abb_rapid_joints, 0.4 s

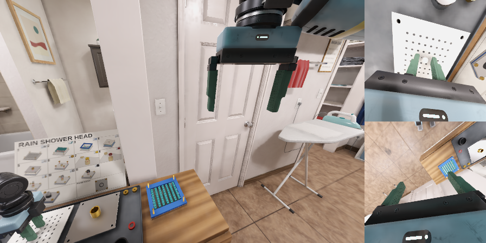R joints 155 21 -87 76 -52 115 -115, 419 -106 487, 0 0 -100, 0 100 0, 110. L joints 110 81 -104 96 88 -75 -53, 423 527 30, 0 0 -100, 93 36 0, 30. Torso joints 450. Base. Camera 181 3 543, 93 3 -36, 3 -100 0
T_ROB_R: MoveAbsJ [154.5,20.8,-87.2,76.2,-52.3,114.9,-115.0], vmax, fine, tool0;
T_ROB_R: g_MoveTo 110.0;
T_ROB_L: MoveAbsJ [110.2,81.2,-103.8,96.1,88.3,-75.2,-53.4], vmax, fine, tool0;
T_ROB_L: g_MoveTo 30.1;
Set_torso [450.2];
Set_base [0.0,0.0,0.0];

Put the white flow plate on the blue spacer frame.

T_ROB_L: g_MoveTo 0.1;
